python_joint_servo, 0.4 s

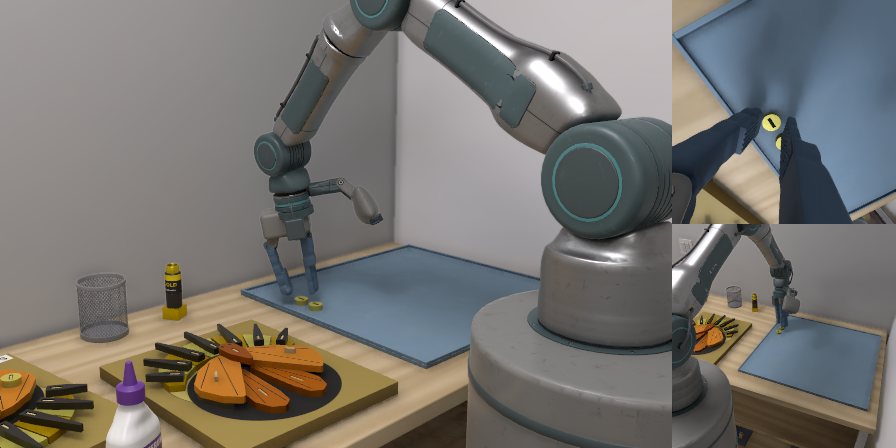R joints -11 53 84 -10 49 -133, 632 86 38, -8 -15 -99, -47 -87 17, 28. Torso joints 281. Base. Camera -544 663 472, 86 -46 -24, -47 -88 0
arm.servo_j([-0.195, 0.932, 1.472, -0.174, 0.854, -2.330])
arm.gripper.move(0.028)
torso.move(0.281)
base.move(0.000, 0.000, 0.000)

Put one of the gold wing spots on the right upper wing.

arm.servo_j([-0.196, 0.938, 1.469, -0.183, 0.848, -2.320])
